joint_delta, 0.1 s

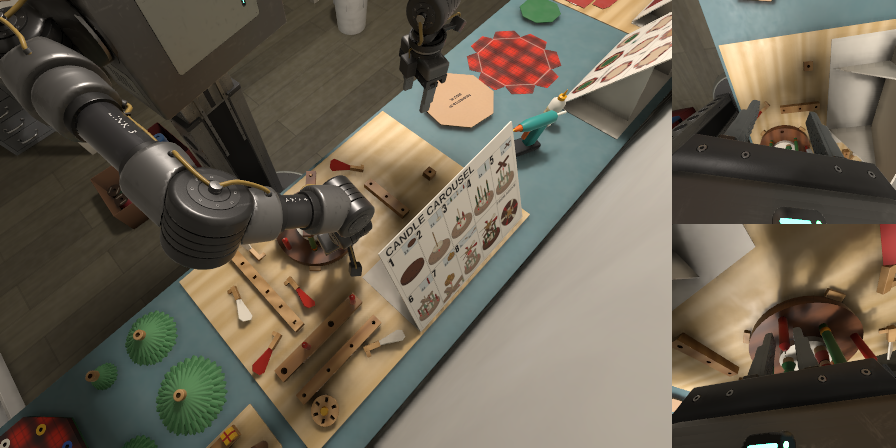R joints 85 7 -126 81 -51 15 -172, 475 -86 79, -24 10 -97, -38 -93 0, 26. L joints 113 33 -122 122 -64 6 58, 449 240 280, 0 0 -100, 89 -45 0, 66. Torso joints 825. Base. Camera 712 -303 877, -31 28 -91, 77 63 -7

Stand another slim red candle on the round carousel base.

R510504503508495504503500
